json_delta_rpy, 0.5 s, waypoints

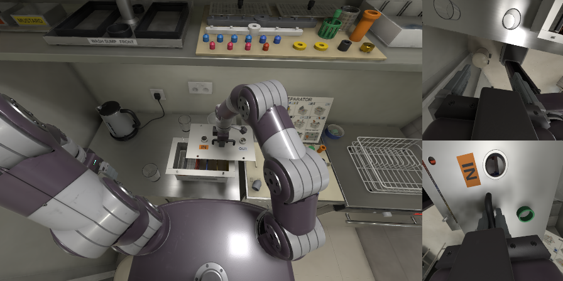R 459 -38 215, 0 0 -100, 100 -2 0, 16. L 220 399 357, 0 0 -100, 0 -100 0, 94. Base. Camera 15 2 903, 55 2 -83, 3 -100 0

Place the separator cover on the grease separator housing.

{"right": {"position": {"x": -57.2, "y": 82.3, "z": -2.1}, "rotation": {"roll": -0.1, "pitch": 0.4, "yaw": 0.2}, "grip": 0.00}, "left": {"position": {"x": -1.0, "y": 1.1, "z": -0.2}, "rotation": {"roll": 0.2, "pitch": 0.4, "yaw": 0.0}}, "base": {"forward": 0.0, "left": 0.2, "turn_left": 0.0}}
